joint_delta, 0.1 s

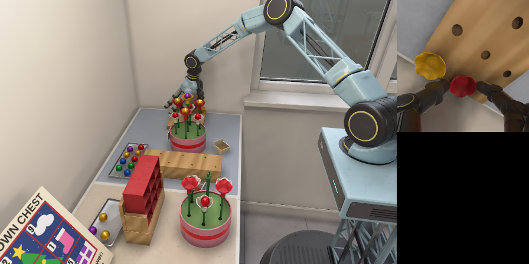R joints 53 58 26 76 -32 43 -56, 733 -532 55, 14 -12 -98, 79 62 4, 45, tips 0 -35 176, 30 122 159, 0 33 178, -30 121 161. Torso joints 484. Base. Camera 473 820 786, 13 -83 -54, -99 -16 0

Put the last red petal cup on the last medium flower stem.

R508488515501496516501485t500503499i500493505m500494499r500497502 B500500500
